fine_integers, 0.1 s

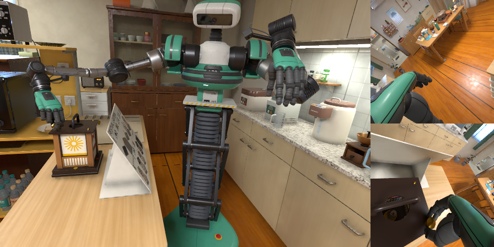R 408 -620 1066, -6 -15 -99, 49 86 -16, 21, tips 15 30 124, 24 65 125, 6 66 125, -10 40 64, -21 39 58. L 535 167 1268, 0 0 -100, -100 0 0, 96, tips 15 12 123, 21 -106 124, 4 -106 125, -13 -107 122, -28 -104 102. Base. Camera 1145 -35 1367, -95 -8 -32, -10 99 6
40846,-62034,106646,-7992,-30115,2459,2060,1540,2972,12391,2381,6513,12490,643,6552,12486,-994,4034,6422,-2108,3905,5809,53503,16692,126787,22200,-22206,-16,9600,1505,1198,12309,2111,-10564,12424,400,-10618,12530,-1256,-10691,12154,-2815,-10435,10223,0,0,0

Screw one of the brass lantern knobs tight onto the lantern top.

40864,-62031,106723,-8894,-29810,2445,560,1606,3886,12083,2281,5913,12390,643,6052,12386,-994,4034,6122,-2046,3999,5618,53503,16722,126787,22200,-22205,-13,9600,1503,1197,12309,2112,-10564,12424,400,-10618,12530,-1256,-10691,12154,-2816,-10435,10223,0,1,1
